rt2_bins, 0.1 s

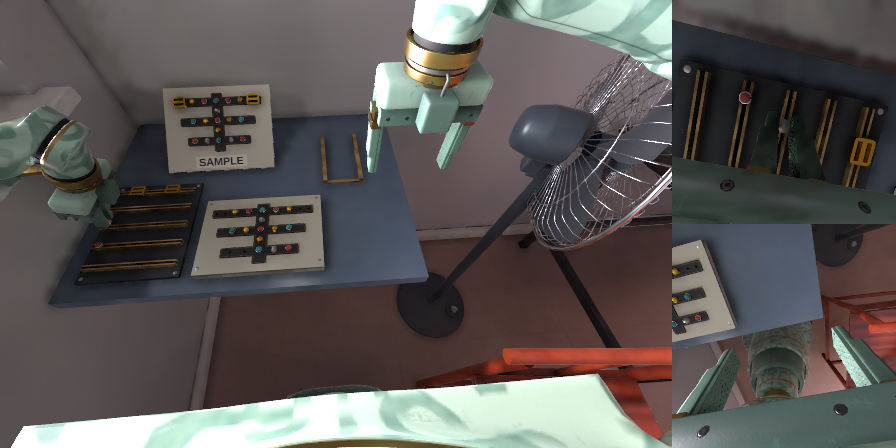R 421 -127 242, 0 0 -100, 0 -100 0, 90. L 502 446 50, 2 33 -94, 100 0 2, 11. Base. Camera 148 -5 505, 55 -4 -83, -8 -100 0

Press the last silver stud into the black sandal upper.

0 128 128 128 128 128 128 47 123 110 129 128 128 128 255 128 128 128
